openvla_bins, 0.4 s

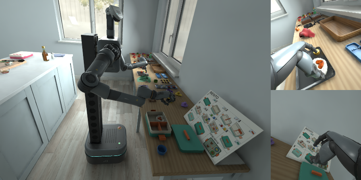R 248 84 901, 60 68 43, 80 -49 -35, 22, tips 17 20 124, 26 74 125, 6 44 75, -13 40 67. L 149 -286 1886, 27 85 46, 12 44 -89, 54, tips 17 2 124, 28 -94 125, 6 -44 75, -13 -40 67. Base. Camera 669, 8 -88 -46

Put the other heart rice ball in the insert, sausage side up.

128 128 128 128 128 128 58 128 128 128 128 128 128 128 128 128 128 128 128 128 130 130 128 128 128 142 128 128 128 128 128 128 128 128 128 128 128 128 128 128 128
